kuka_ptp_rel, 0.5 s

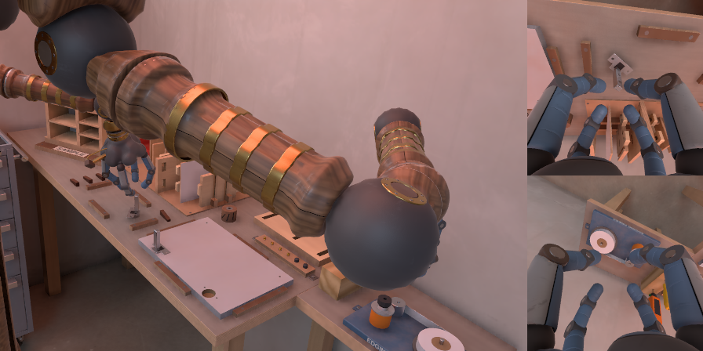R joints 82 78 -98 118 60 -80 -29, 621 -484 293, 28 -13 -95, 37 93 -1, 65, tips 0 -43 179, 43 0 179, 0 43 179, -43 0 179. L joints 93 64 -124 131 33 -77 11, 474 377 124, 28 7 -96, -75 64 -17, 46, tips 0 32 179, 32 0 179, 0 -33 179, -33 0 179. Torso joints 551. Base. Camera -194 -890 822, 63 66 -41, 75 -66 10

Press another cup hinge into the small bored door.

R: GRIP(65.8)
L: PTP_REL {A1 0.87, A2 -0.27, A3 -0.47, A4 -0.47, A5 -0.96, A6 0.86, A7 0.47}
L: GRIP(46.2)
